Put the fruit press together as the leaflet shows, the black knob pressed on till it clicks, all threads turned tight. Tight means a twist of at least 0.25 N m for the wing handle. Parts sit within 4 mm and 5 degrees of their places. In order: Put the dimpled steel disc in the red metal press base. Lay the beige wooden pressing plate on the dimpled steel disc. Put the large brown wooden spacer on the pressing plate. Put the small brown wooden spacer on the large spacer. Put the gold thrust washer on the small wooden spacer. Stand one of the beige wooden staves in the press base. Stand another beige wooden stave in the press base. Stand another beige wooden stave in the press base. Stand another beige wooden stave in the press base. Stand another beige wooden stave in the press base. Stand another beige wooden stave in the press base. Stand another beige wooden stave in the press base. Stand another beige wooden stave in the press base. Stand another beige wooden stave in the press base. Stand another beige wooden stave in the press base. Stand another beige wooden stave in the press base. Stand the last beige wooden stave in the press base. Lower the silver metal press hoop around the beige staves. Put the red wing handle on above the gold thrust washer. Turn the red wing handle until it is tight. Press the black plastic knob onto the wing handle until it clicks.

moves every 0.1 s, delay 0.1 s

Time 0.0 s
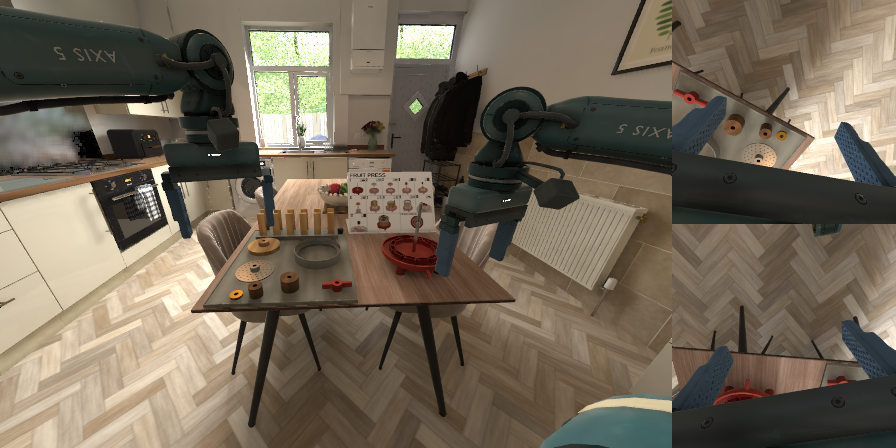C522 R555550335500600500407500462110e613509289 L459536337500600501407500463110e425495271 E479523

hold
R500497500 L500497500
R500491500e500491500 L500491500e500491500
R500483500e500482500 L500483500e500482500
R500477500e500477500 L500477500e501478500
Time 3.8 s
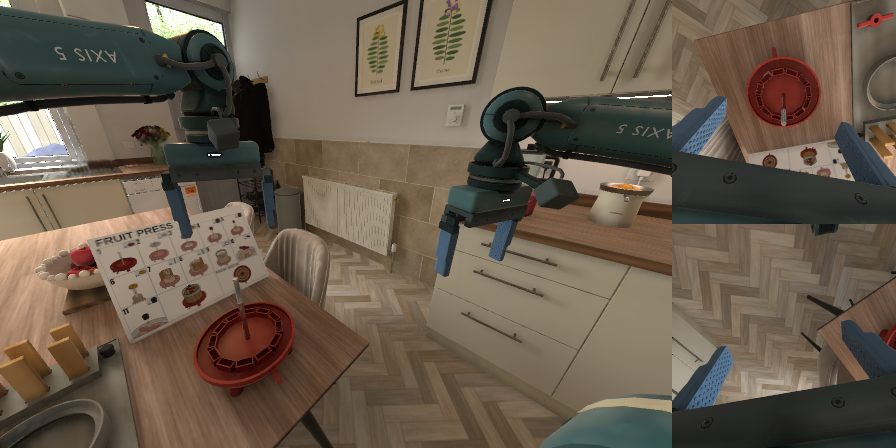C522 R555550335500600500407500462110e613509289 L459536337500600500407500463110e425495271 E479523

hold
hold
hold
E508503
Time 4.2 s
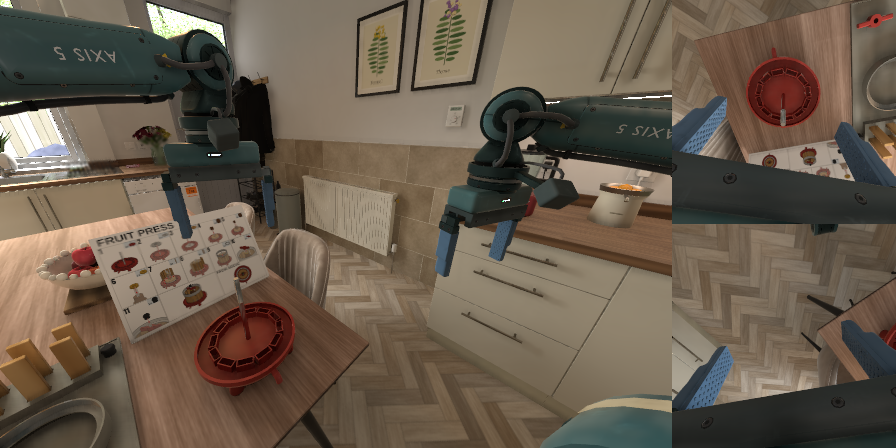C522 R555550335500600500407500462110e613509289 L459536337500600501407500463110e425495271 E479523

E531513
E563527
E596541
E618550
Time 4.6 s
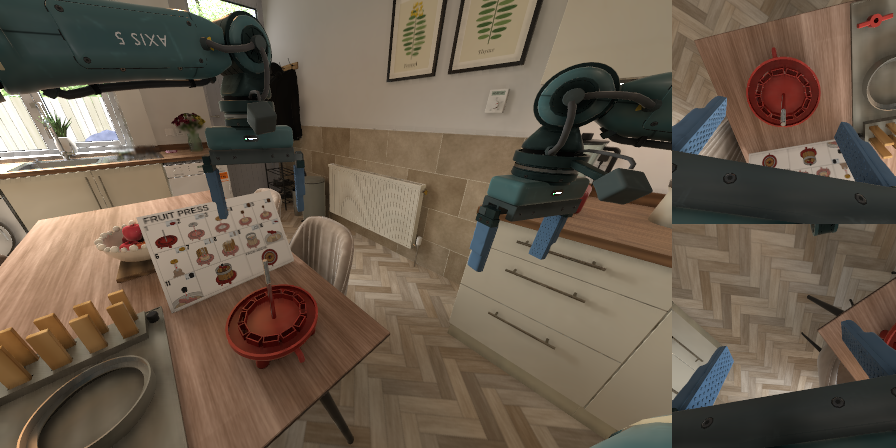C526 R571548325500600500403500478110e620508271 L476535343500600501402500479110e432494283 E488527

E626553
E616549
E591539
E555524
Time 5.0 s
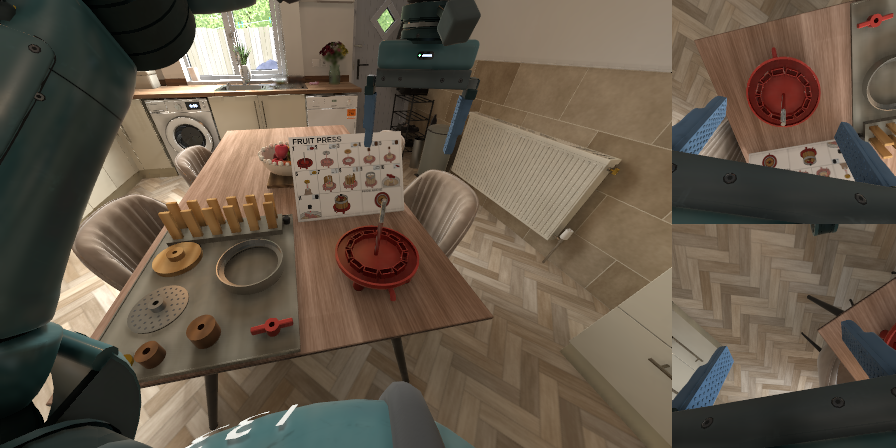C538 R607545280500600500404500530110e623504207 L534531342500600501405500530110e466490312 E518540

hold
hold
hold
hold
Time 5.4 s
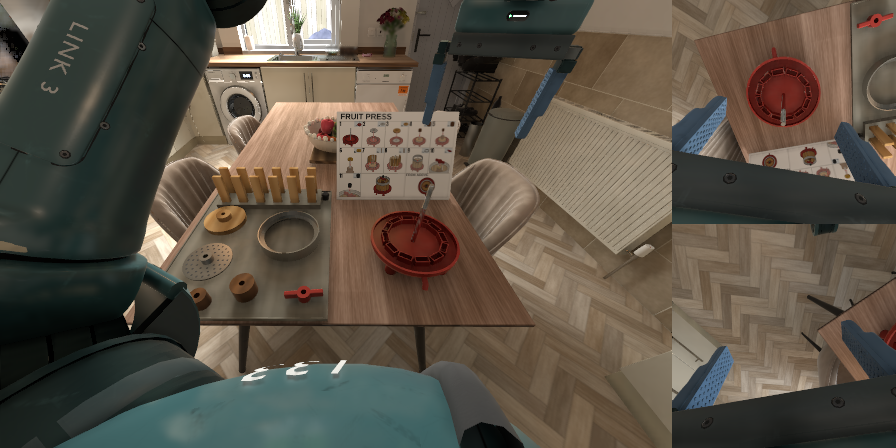C542 R612544265500600500409500542110e618503191 L549531337500600501410500543110e477489317 E526543

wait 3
L499500501
L497501504498499499500
L493502508496497498500
L489504513495495497500
L485505517493494497500
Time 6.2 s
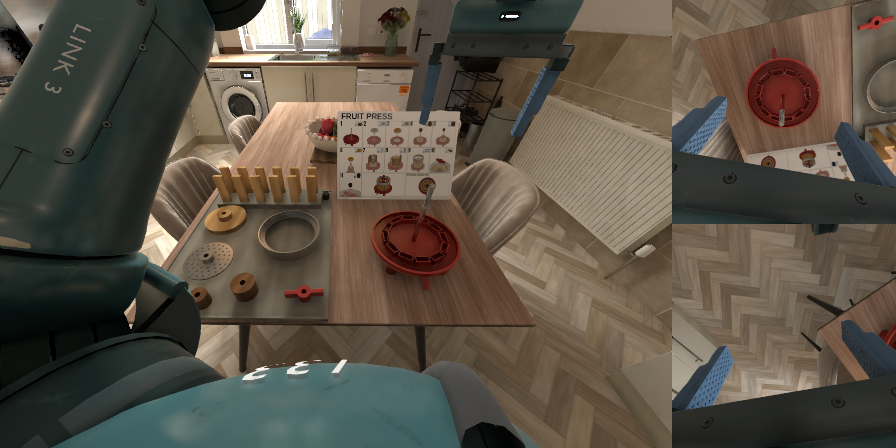C542 R612544265500600500409500542110e618503191 L547531339502600498409502541110e475490319 E526543

L481507521492493496500
L477510525490492496500
L472513528489490495500e473521522
L467516530488488494500e468524523
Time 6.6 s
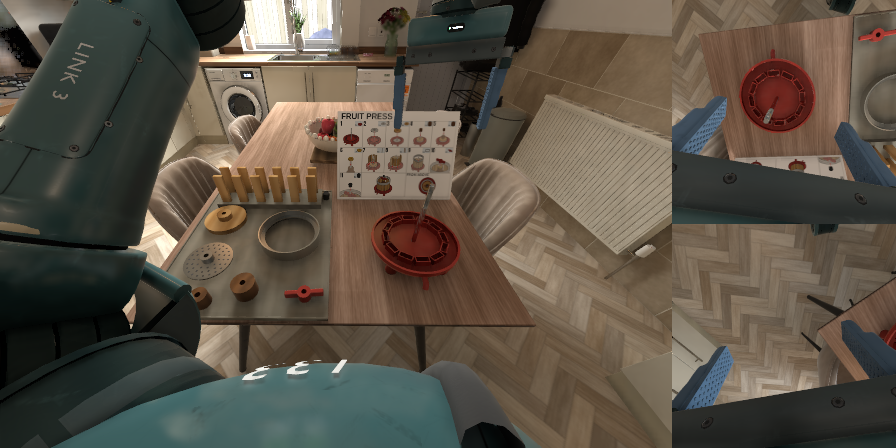C542 R612544265500600500409500542110e618503191 L539534348508599486406512531110e467495325 E526543

L461519531487487494500e463526521
L456523532486485494500
L451527532485484495500
L446531530485483495500
